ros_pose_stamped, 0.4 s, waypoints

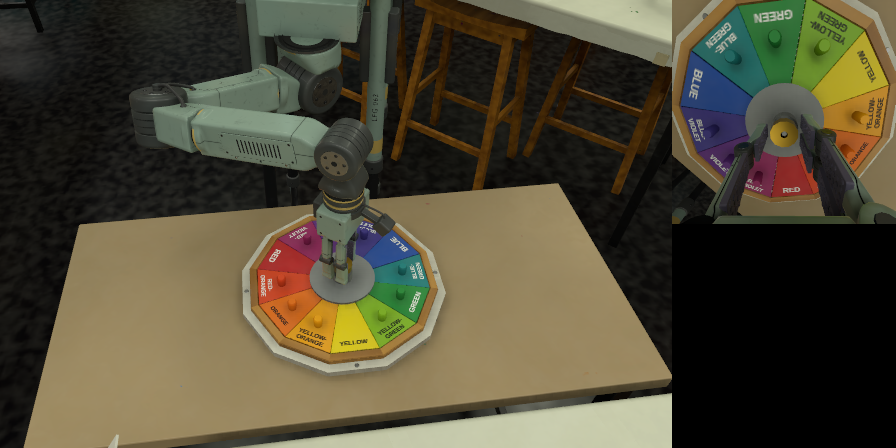R 639 129 67, 0 0 -100, 94 -35 0, 41. Base. Camera 1287 205 830, -69 -9 -72, -14 99 0
pose: {position: {x: 0.6393, y: 0.1291, z: 0.0670}, orientation: {x: -0.822, y: -0.569, z: 0.000, w: 0.002}}
gripper: {position: 0.0409}
base: {forward: 0.0000, left: 0.0000, turn_left: 0.000}

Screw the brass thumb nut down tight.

pose: {position: {x: 0.6393, y: 0.1291, z: 0.0670}, orientation: {x: -0.480, y: -0.877, z: -0.003, w: 0.001}}
base: {forward: -0.0002, left: 0.0001, turn_left: 0.000}
